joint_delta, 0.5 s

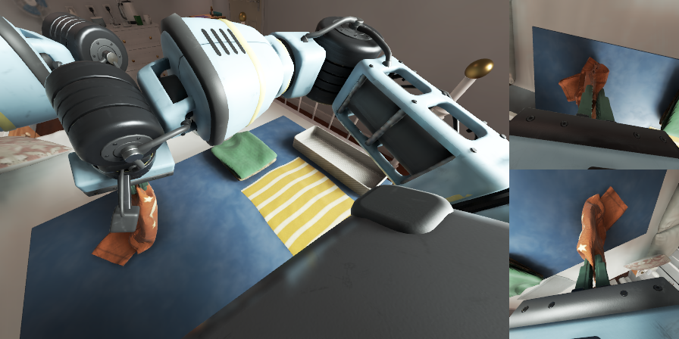R joints 135 15 -90 110 -105 77 -82, 488 53 962, 44 26 -86, -7 97 25, 6. L joints 140 5 -103 65 -78 99 62, 592 63 960, 3 25 -97, 9 -96 -25, 8. Torso joints 333. Base. Head -31 49. Camera 205 -41 1231, 56 -34 -75, -52 -85 0

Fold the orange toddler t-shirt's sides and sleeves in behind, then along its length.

R478556444553455487494498 L447448500453485445514498 B500500500 E501500
